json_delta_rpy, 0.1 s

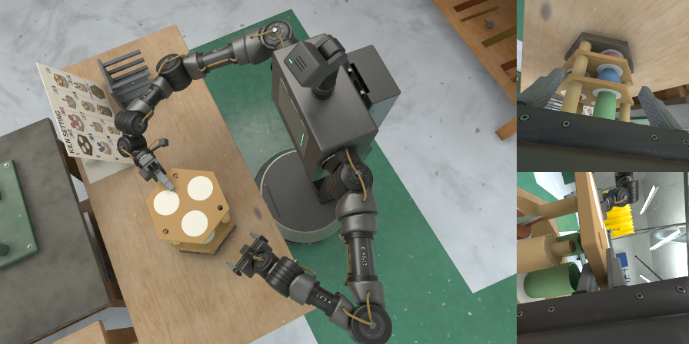R 565 38 298, -38 93 0, 0 0 100, 12. L 426 292 204, 28 -50 -82, 87 50 0, 110. Base. Camera 420 487 1495, -11 -31 -94, -93 37 -2

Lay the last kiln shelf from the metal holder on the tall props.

{"right": {"grip": 0.00}}
